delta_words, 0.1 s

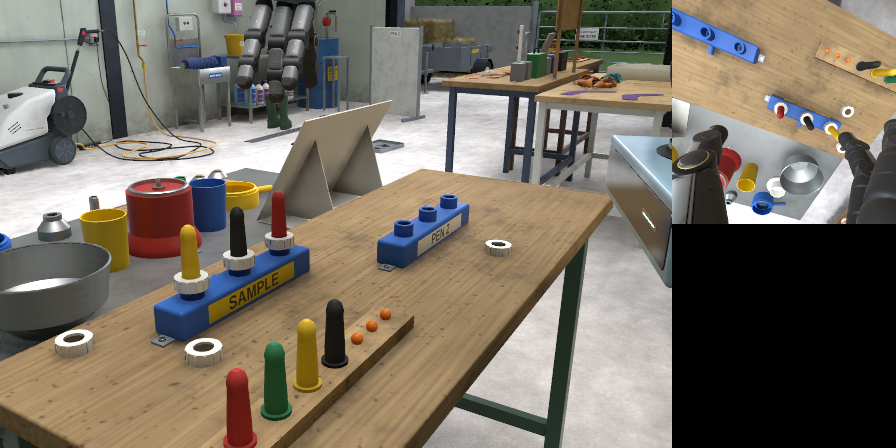R -61 102 982, 0 100 0, -22 0 -97, 152, tips 0 -89 176, 30 125 157, 0 86 179, -30 125 157. Base. Camera 425, 0 31 95, 100 0 0

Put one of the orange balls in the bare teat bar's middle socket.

R right 11 down 18 near 14 cw 5 close 17t500510500i500500500m500490500r500500500 B500500500
